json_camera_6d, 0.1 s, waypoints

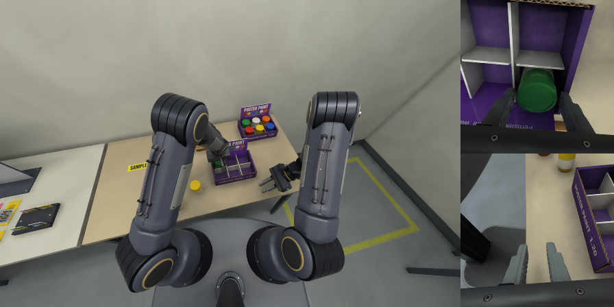R 153 161 728, -73 53 44, -24 -80 55, 24. L -62 38 833, -5 34 94, -98 18 -12, 59. Base. Head -1 55. Camera 788, 0 -57 -82
{"right": {"position": [0.153, 0.161, 0.728], "rotation": [-0.643, -0.295, -0.707, -0.243, -0.797, 0.554], "gripper": 0.024}, "left": {"position": [-0.062, 0.038, 0.833], "rotation": [0.214, 0.921, -0.326, -0.975, 0.183, -0.123], "gripper": 0.059}, "base": [0.000, 0.000, 0.000], "head": [-0.025, 0.962]}

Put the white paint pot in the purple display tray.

{"right": {"position": [0.153, 0.162, 0.727], "rotation": [-0.643, -0.298, -0.706, -0.242, -0.795, 0.556], "gripper": 0.024}, "left": {"position": [-0.072, 0.021, 0.808], "rotation": [0.220, 0.921, -0.322, -0.974, 0.186, -0.132], "gripper": 0.076}, "base": [0.000, 0.000, 0.000], "head": [-0.029, 0.963]}
